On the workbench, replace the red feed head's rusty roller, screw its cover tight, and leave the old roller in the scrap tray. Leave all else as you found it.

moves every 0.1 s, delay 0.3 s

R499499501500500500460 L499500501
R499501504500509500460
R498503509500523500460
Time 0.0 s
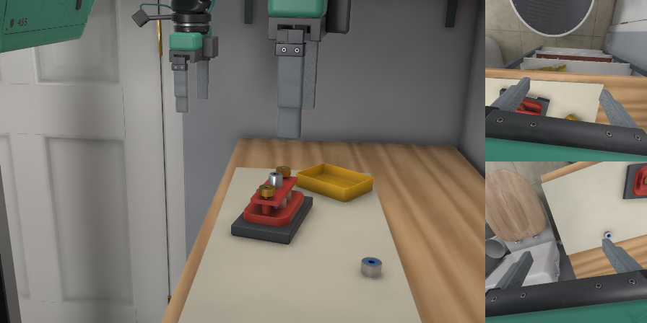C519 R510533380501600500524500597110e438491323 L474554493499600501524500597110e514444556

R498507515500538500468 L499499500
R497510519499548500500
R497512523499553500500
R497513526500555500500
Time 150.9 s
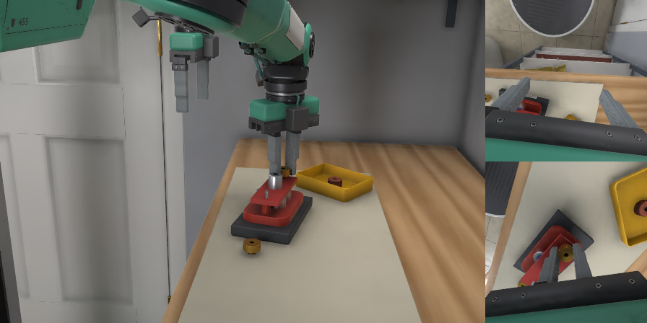C519 R515578465501600500595499532021e484499380 L474554493499600501524500597110e514444556

R498499499501558500500
R498499500501558500500
R498499500501557500500
R498499500501557500500
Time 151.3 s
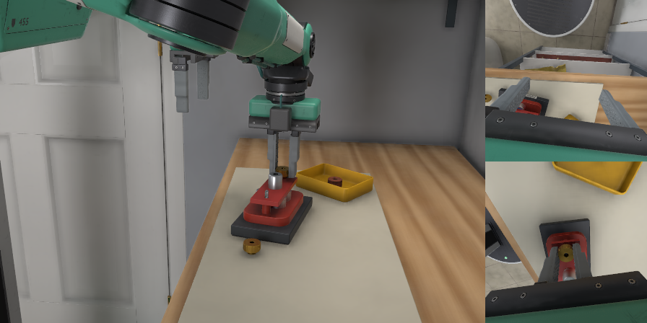C519 R515578465501600500588500452021e483504380 L474554494499600501524500597110e514444556

R498500500501557499500
R498500500501558499500
R498500500501558499500
R498501500501557499500
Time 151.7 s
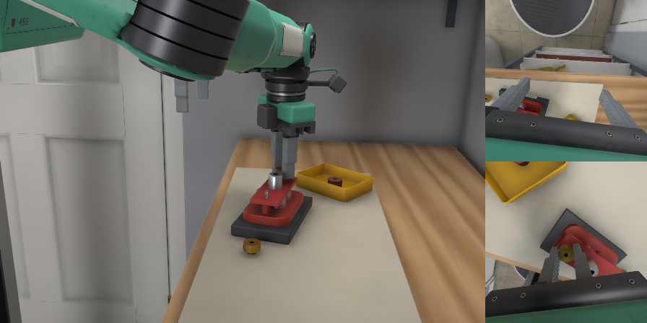C519 R515578464500600500525500403021e480510379 L474554493499600501524500597110e514444556

R499501500501552499500
R499501500501546499500
R499502500500536499500
R499502500500527499500e497507501
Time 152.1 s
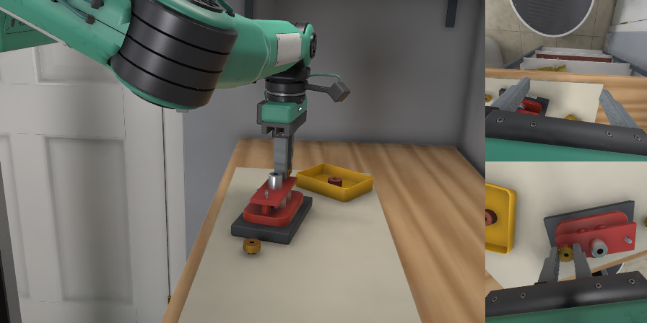C519 R515578464500600500448500415021e478516380 L474554493499600501524500597110e514444556

R499502500500515499500
R499502500500506499500
hold
hold
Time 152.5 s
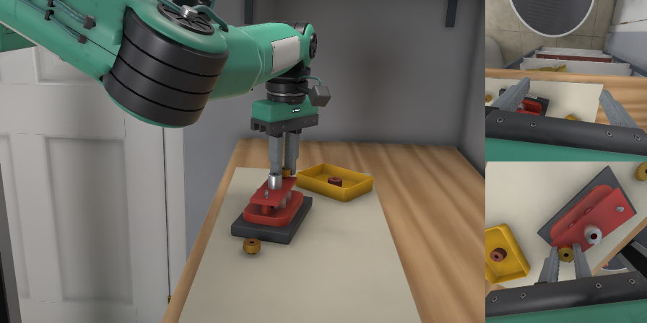C519 R515578464500600500419500442021e476519380 L474554493499600501524500597110e514444556

R499502500500513499500
R499502500500524499500
R499502500500526499500
R499502500500521499500
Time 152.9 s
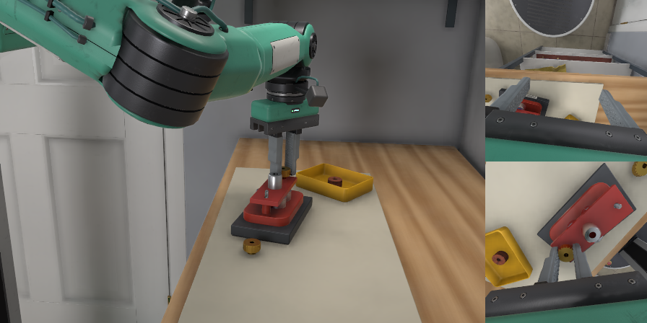C519 R515578464500600500415500447021e476520380 L474554493499600501524500597110e514444556

R499502500500512499500
hold
R499502500500502499500
hold
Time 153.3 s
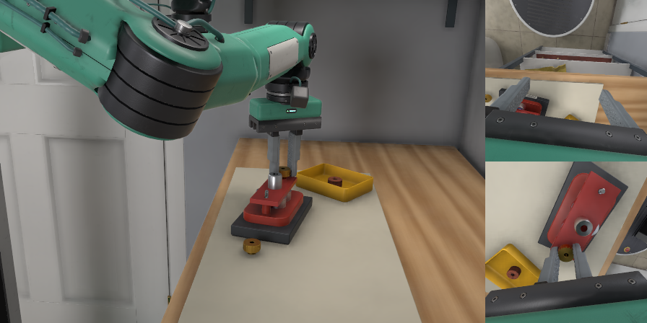C519 R515578464500600500404500473021e475523381 L474554493499600501524500597110e514444556

R499502500500502499520
hold
hold
hold
hold
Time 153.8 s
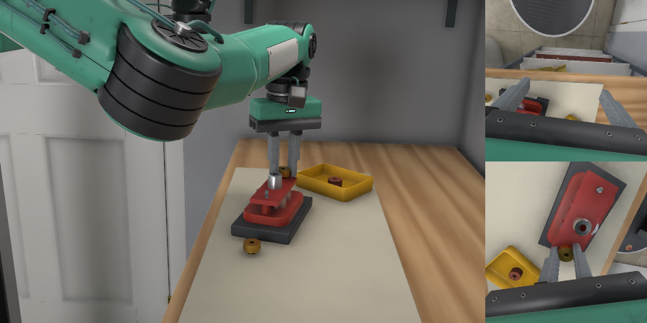C519 R515578464500600500403500474032e474523381 L474554493499600501524500597110e514444556

hold
R499496499
R499493499
R499490499
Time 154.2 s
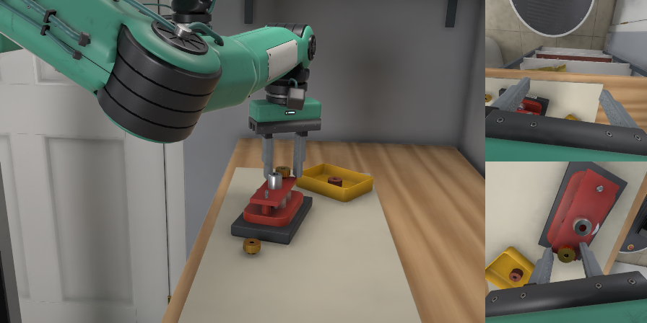C519 R515579464501600500403501475041e474523381 L474554493499600501524500597110e514444556

R499487499500498500500
R498479498500487500500
R497471495500475500500
R494466485500464500500
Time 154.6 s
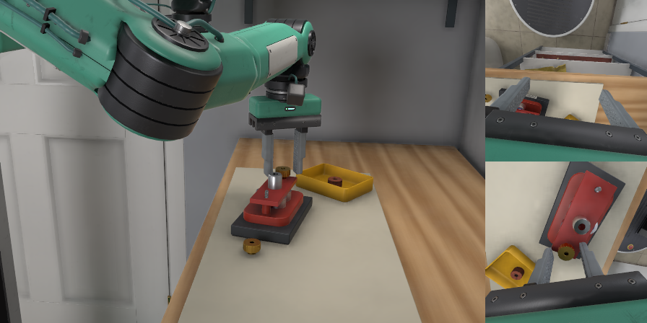C519 R515576464501600500403501475041e475522380 L474554493499600501524500597110e514444556

R490467473500457500500
R486481460500454500500
R484497453500453500500
R482512450500452501500
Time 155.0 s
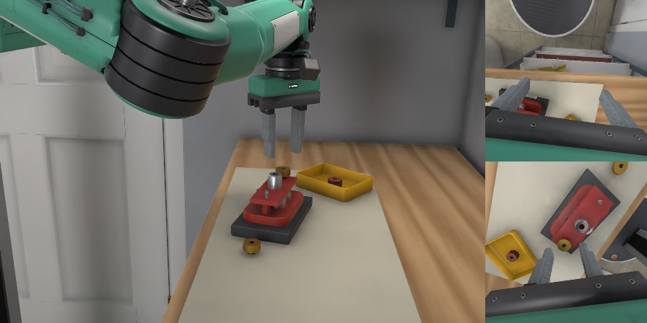C519 R514564460501600500421501439041e477512373 L474554494499600501524500597110e514444556

R483522453500453500500
R485530457500453500500
R487534462499453500500
R489534470499453500500e484497479
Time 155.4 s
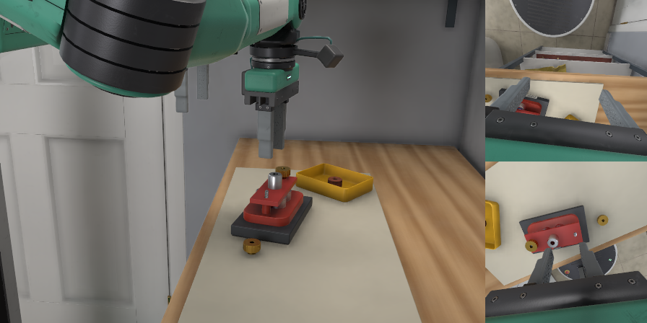C519 R507564441501600501476501403041e468508354 L474554493499600501524500597110e514444556

R492532478500455500500e490497487
R495525487500462500500
R497518494500472500500
R498510498500485500500
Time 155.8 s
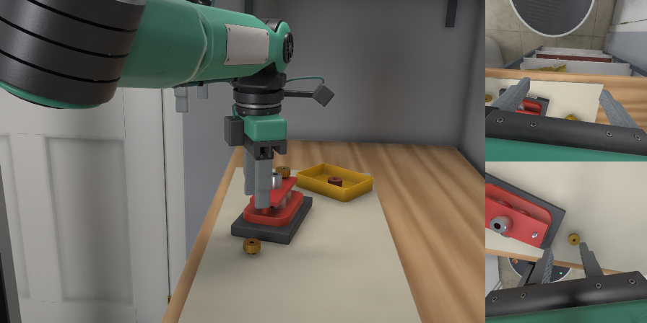C519 R502578427501600501542500409041e461507345 L474554493499600501524500597110e514444556

R499503500500495500500
hold
hold
hold
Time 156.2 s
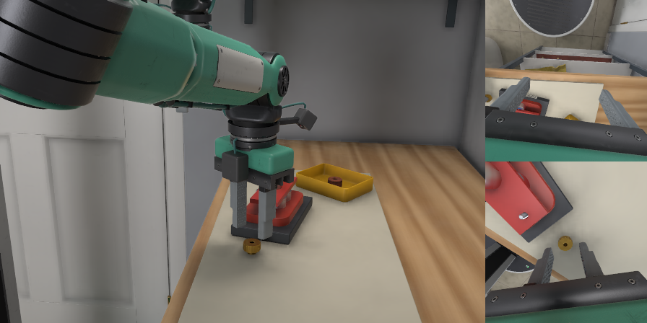C519 R501585425501600501570500428041e460507344 L474554493499600501524500597110e514444556

hold
hold
R500499501
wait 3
R499506500
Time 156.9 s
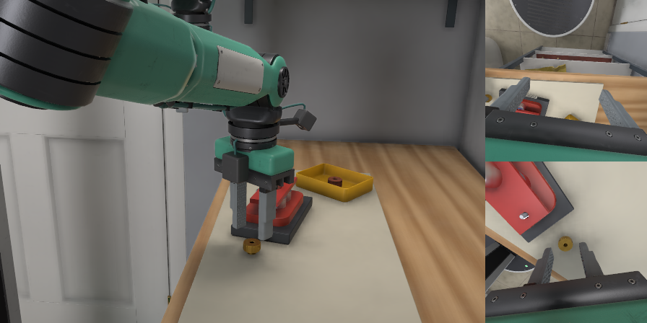C519 R501585425501600501569500428041e460507344 L474554493499600501524500597110e514444556

R499513501
R499516501
R499514501
R499509500
R499505500
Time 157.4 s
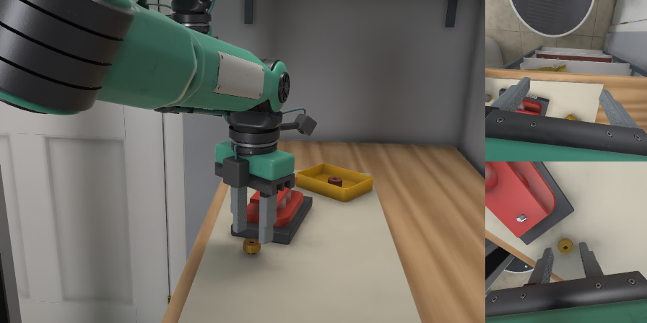C519 R501589425501600501569500428041e460509345 L474554493499600501524500597110e514444556

R499502500
hold
hold
R499499500500500500460
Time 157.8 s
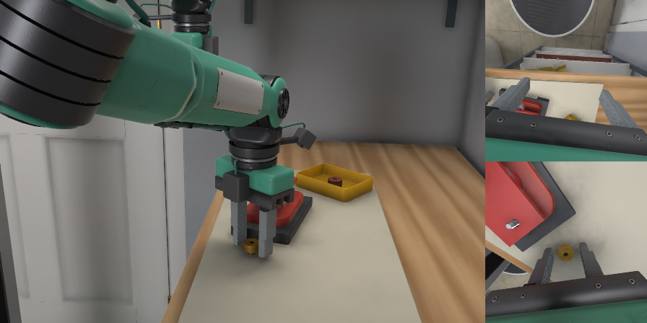C519 R501593425501600501569500428041e460511346 L474554493499600501524500597110e514444556

R499499500500500500460
R499499500500500500467
hold
hold
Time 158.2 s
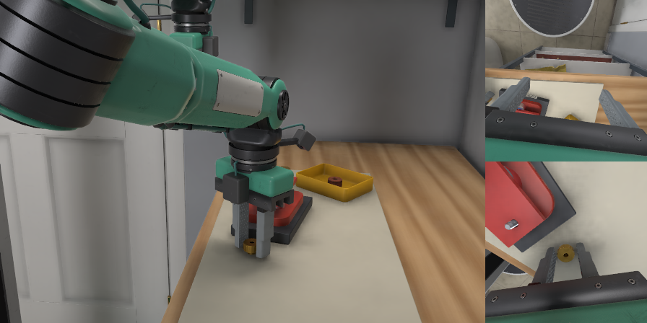C519 R501593425500600501569500428022e460511346 L474554493499600501524500597110e514444556

hold
R499494500
R499489500500498499500
R500484501500486499500
R500481501500471500500
R500475504499458500500
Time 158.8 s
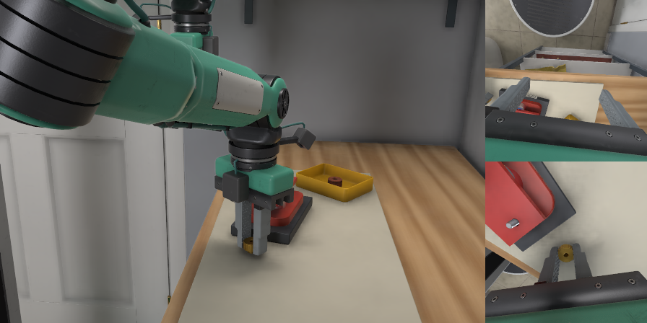C519 R501591425501600501570500429021e460510346 L474554493499600501524500597110e514444556

R501472506499451500500
R502471511500448500500e516471507
R504473516500446500500
R506479522499446500500
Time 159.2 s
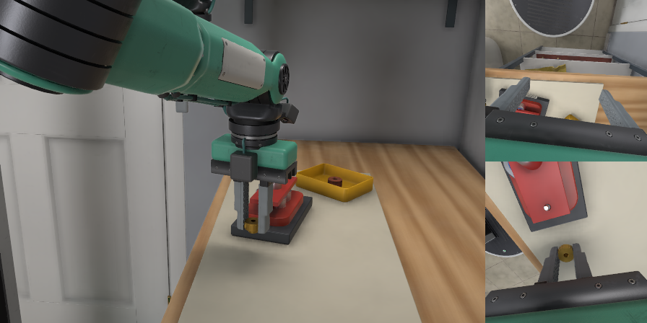C519 R501582426501600500597499475021e463502345 L474554493499600501524500597110e514444556

R508486527499447500500
R508494526500447500500
R506499522500448500500
R504501515500457500500
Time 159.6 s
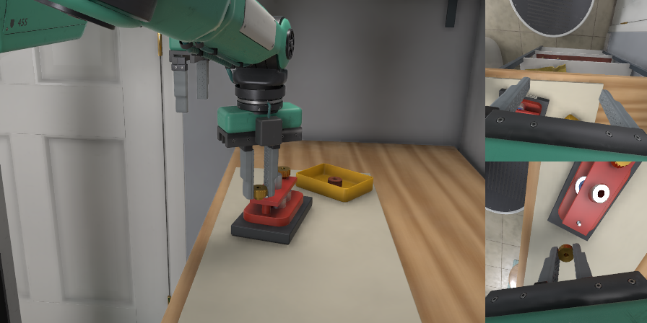C519 R504573435501600500587499549021e471493352 L474554493499600501524500597110e514444556

R502501510500469500500
R500501505500483500500
hold
R499499500
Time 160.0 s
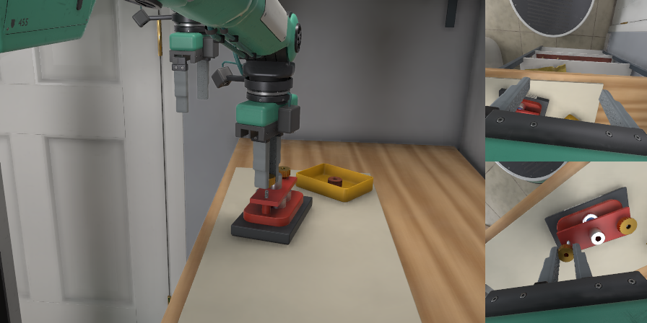C519 R507573442501600501543499590021e476490359 L474554493499600501524500597110e514444556

R499499500500500500500
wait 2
R499501499
R498503499
R498505500
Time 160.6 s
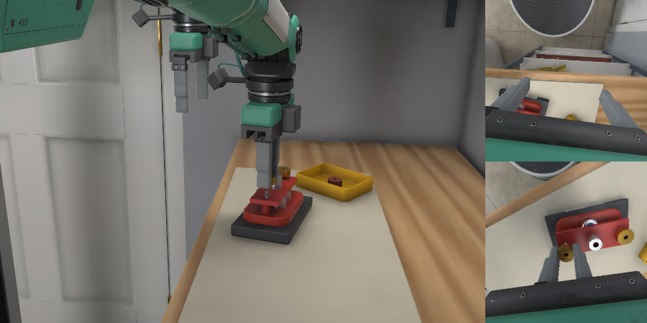C519 R507573443501600501538499593021e477490359 L474554493499600501524500597110e514444556

R499506500
R499506500
R499505500
R499503500
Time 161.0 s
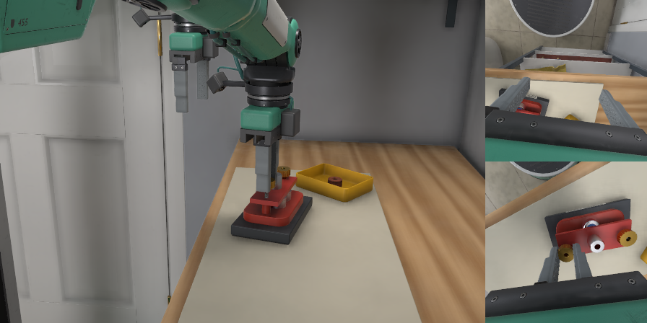C519 R507576442501600501538499593021e477492360 L474554493499600501524500597110e514444556

hold
hold
hold
R499500500501516499500
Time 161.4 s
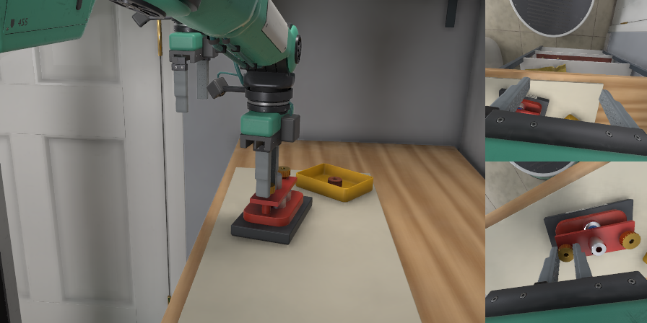C519 R507577442500600500538499593021e477492360 L474554493499600501524500597110e514444556

R499500500501533499500
R500500500501545500500
R500500500501550499500e497509499
R500499500500552499500
R500499500500553499500
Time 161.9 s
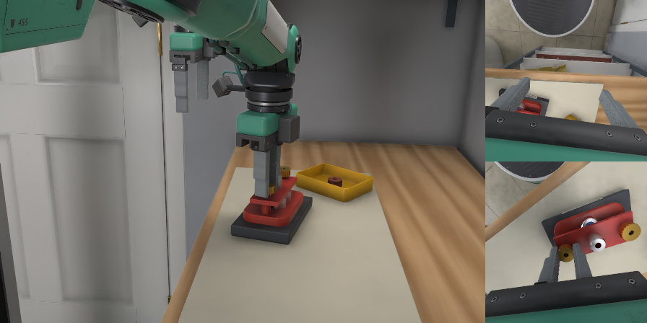C519 R507577442500600500563499578021e476495359 L474554493499600501524500597110e514444556

R499499500501553499500
R499499500501553499500
R499499500500553499500
R500499500500553499500
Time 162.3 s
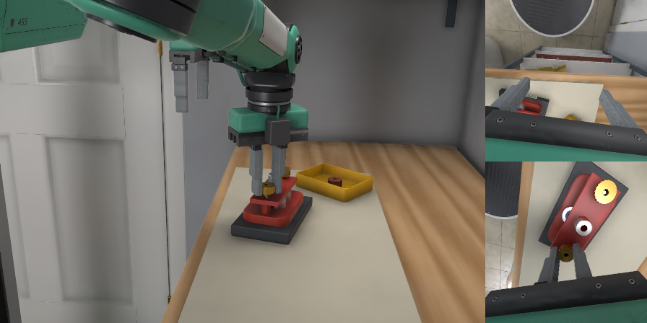C519 R507577442500600500599500514021e474499359 L474554493499600501524500597110e514444556

R500499500501553499500
R499499500501553499500
R499499500500553499500e495512500
R499499500501553499500
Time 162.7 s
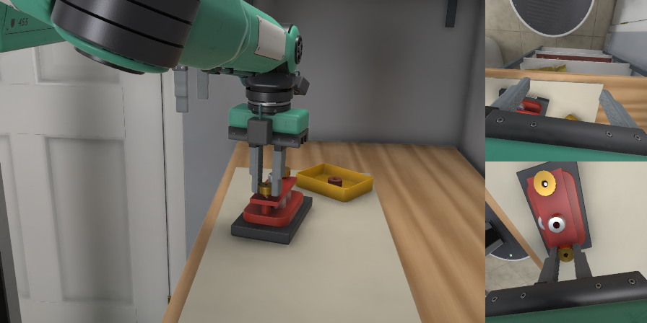C519 R507577442500600501582500442021e472505358 L474554493499600501524500597110e514444556

R499499500501553499500
R499499500500552499500
R499499500501552499500
R499499500501553499500
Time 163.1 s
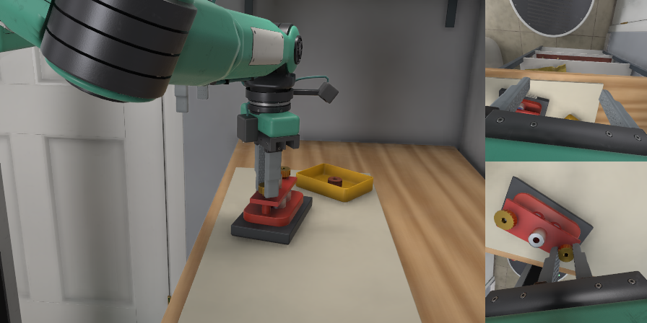C519 R507577442501600501519501402021e469511358 L474554493499600501524500597110e514444556

R499499500501553499500e494515503
R499499500501553499500
R499499500501553499500
R499499500501553499500
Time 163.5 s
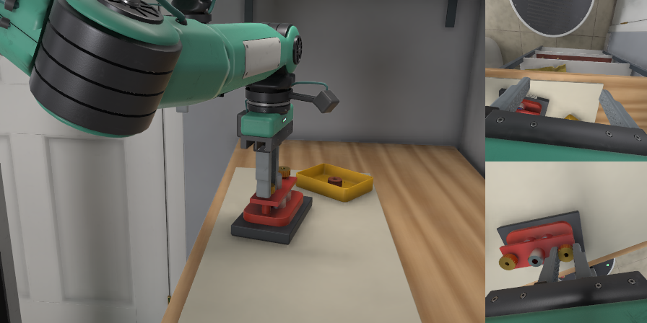C519 R507577442501600501447501416021e466518359 L474554493499600501524500597110e514444556

R499499500501550499500
R499499500501544499500
R499499500501527499500
hold
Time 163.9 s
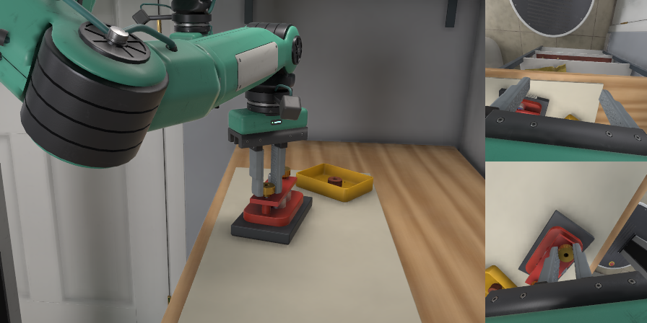C519 R507577442501600500403501475021e463525360 L474554493499600501524500597110e514444556

hold
R499499500501500499500
R499499500500500500512
hold
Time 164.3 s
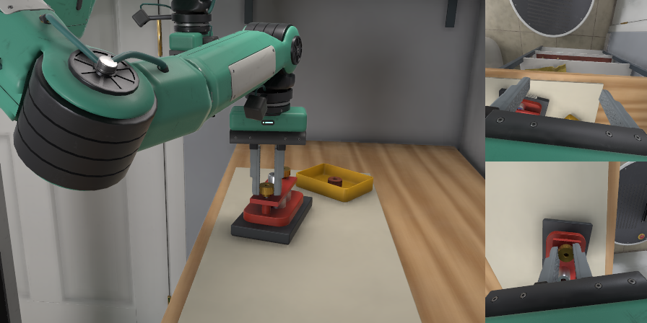C519 R507577442501600500400501508021e461528361 L474554493499600501524500597110e514444556

hold
hold
R499500500500497500500
R499500500500484500500
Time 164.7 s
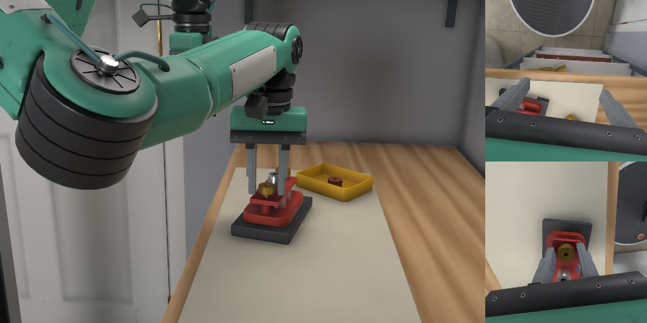C519 R507577442501600500400501508033e461528361 L474554493499600501524500597110e514444556

R499499500500468500500e507486496
R499499500500456500500
R499498500500449500500
R499499500500446500500
R499499500500446500500
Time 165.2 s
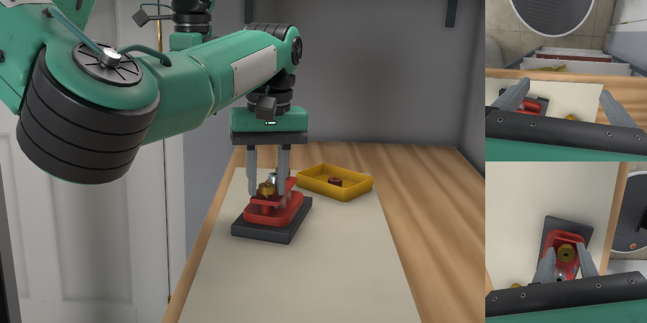C519 R507577442501600500403501477033e464523360 L474554493499600501524500597110e514444556

R499499500500446500500
R499499500500446500500
R499499500500445500500
R499499500501445500500e508481498
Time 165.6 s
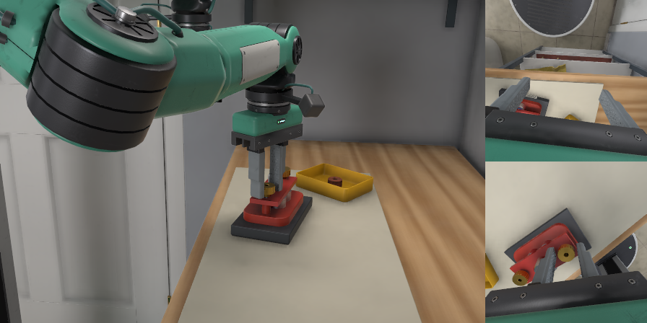C519 R507577442501600500446500416033e467516359 L474554493499600501524500597110e514444556

R499499500500446500500
R499499499500446500500
R499499500500446500500
R499499499500446500500
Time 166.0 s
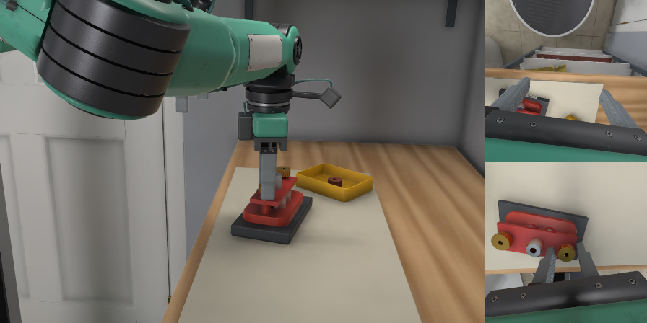C519 R507577442501600501521500402033e470509358 L474554493499600501524500597110e514444556

R499499500500446500500
R499499500500446500500
R499499500500445500500
R499499500500445500500
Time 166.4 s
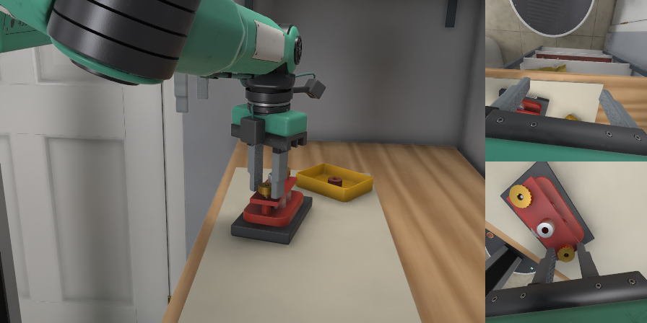C519 R507577442501600500583500445033e473503358 L474554493499600501524500597110e514444556

R499499500500446500500
R499499500500446500500e505486502
R499499500500446500500
R499499500500445500500
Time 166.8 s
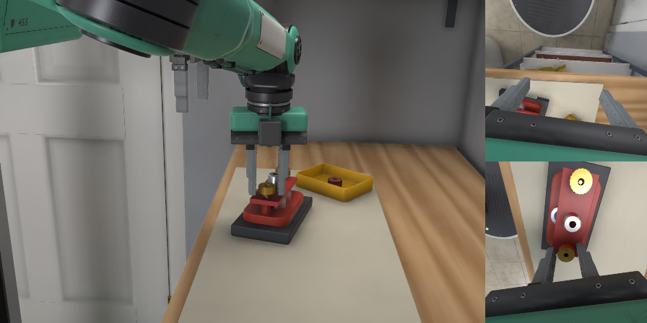C519 R507577442501600500598499520033e475498359 L474554493499600501524500597110e514444556

R499499500500446500500
R499499500500446500500
R499499500500446500500
R499499499500446500500
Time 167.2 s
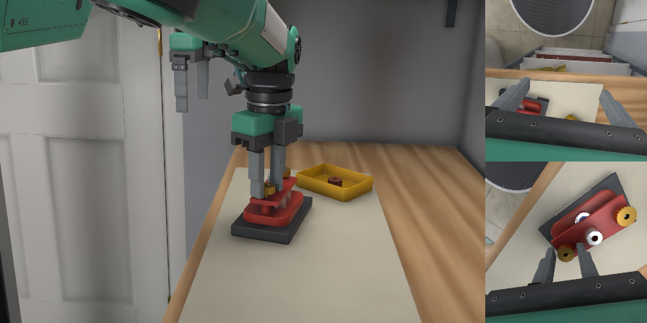C519 R507577442501600501556499583033e476493360 L474554493499600501524500597110e514444556

R499499499500446500500
R499499500500446500500e505486505
R499499500500449500500
R499499500500455499500
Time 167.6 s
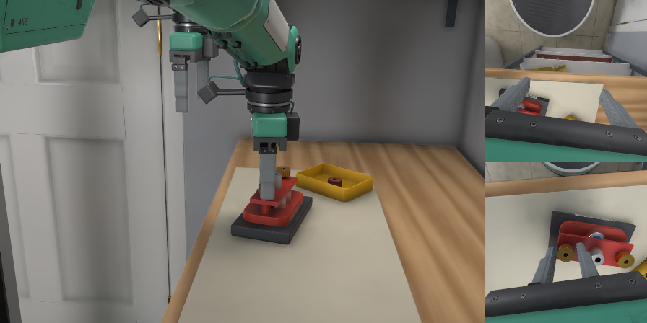C519 R507577442501600501482499598033e478489361 L474554493499600501524500597110e514444556

R499499500500472499500
R498499500500489500500
hold
R499499499500500500466
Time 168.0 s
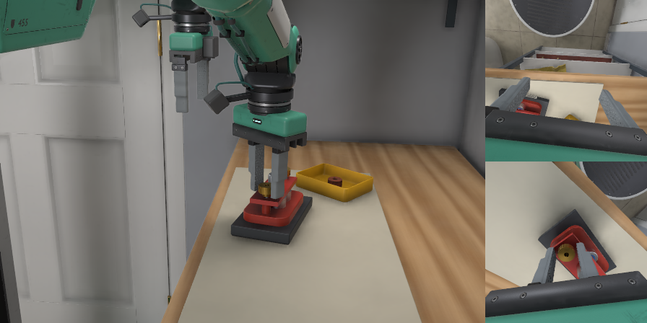C519 R507577443501600501424500565033e479485362 L474554493499600501524500597110e514444556

hold
hold
hold
hold
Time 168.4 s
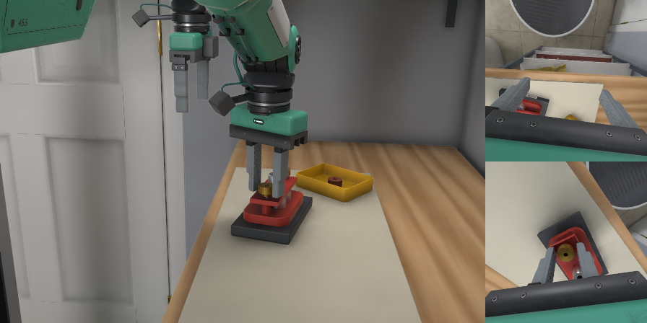C519 R507577442501600501421500562023e479484362 L474554493499600501524500597110e514444556

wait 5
R499500499500517500500
R499500499500535500500
R499500499500547500500
R499500499500553500500
R499500499500556500500
